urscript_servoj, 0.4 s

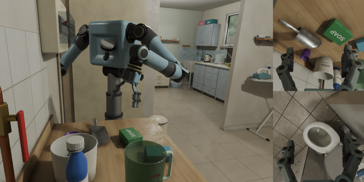R joints 25 24 85 23 -110 -2, 486 -406 60, 0 0 -100, 0 100 0, 104. L joints 8 51 117 58 -95 23, 430 384 158, 28 -15 -95, 1 99 -15, 104. Torso joints 538. Camera 1059 819 407, -84 -49 -25, -51 86 4
servoj([0.4350, 0.4235, 1.4868, 0.4096, -1.9165, -0.0369]) # right
rq_move(0) # right
servoj([0.1324, 0.8838, 2.0354, 1.0185, -1.6511, 0.4051]) # left
rq_move(0) # left
set_torso([0.538])

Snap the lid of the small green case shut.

halt
